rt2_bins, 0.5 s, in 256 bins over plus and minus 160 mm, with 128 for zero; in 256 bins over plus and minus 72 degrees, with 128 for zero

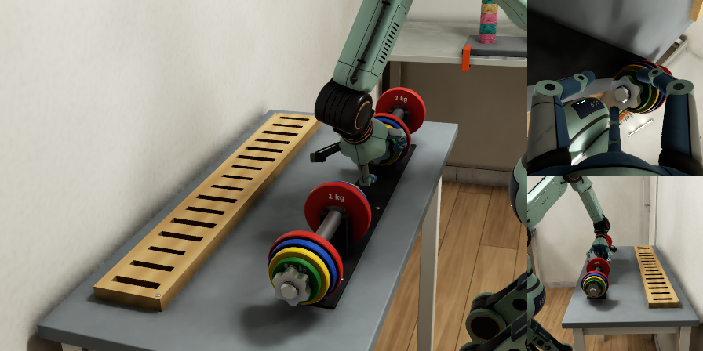R 308 155 70, -3 -74 -67, 4 -67 74, 72, tips 0 -41 146, 39 20 146, -41 22 146. Base. Camera 0 1406 635, 36 -83 -42, -93 -37 -6

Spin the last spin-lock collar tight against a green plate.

0 129 143 178 127 140 128 125 128 127 128 128 129 128 128 128 128 128 128 128
